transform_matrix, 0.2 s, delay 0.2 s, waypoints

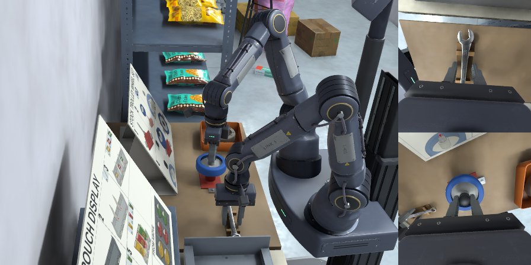R 392 -81 99, 0 0 -100, -35 -94 0, 26. L 378 149 24, 0 0 -100, 99 -12 0, 34. Camera 742 1247 1025, -19 -83 -52, -98 19 6
right matrix: 0.938 -0.347 -0.003 0.392 -0.347 -0.938 -0.001 -0.081 -0.003 0.002 -1.000 0.099; gripper: 0.026
left matrix: 0.122 0.992 0.002 0.378 0.992 -0.122 -0.001 0.149 0.000 0.002 -1.000 0.024; gripper: 0.034

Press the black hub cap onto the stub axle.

right matrix: 0.937 -0.349 -0.005 0.392 -0.349 -0.937 -0.001 -0.080 -0.005 0.003 -1.000 0.101; gripper: 0.000
left matrix: 0.122 0.992 -0.003 0.378 0.992 -0.122 0.004 0.149 0.003 -0.003 -1.000 0.034
